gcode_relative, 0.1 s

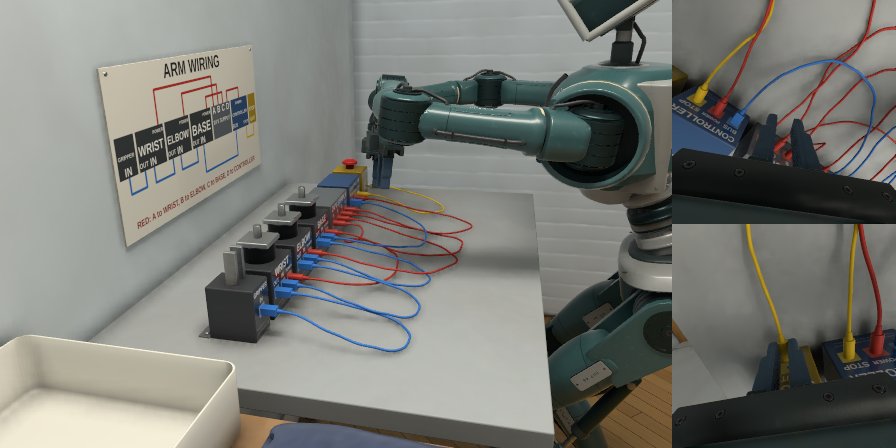R 579 -87 56, 8 2 -100, -22 98 0, 12. L 488 83 110, 8 6 -99, -64 77 0, 19. Base. Camera -39 1297 483, 45 -83 -34, -89 -46 -3

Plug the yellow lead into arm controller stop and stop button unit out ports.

T1 G91 G1 X3.3 Y0.8 Z0.1 A0.0 B0.0 C0.0 S0.1
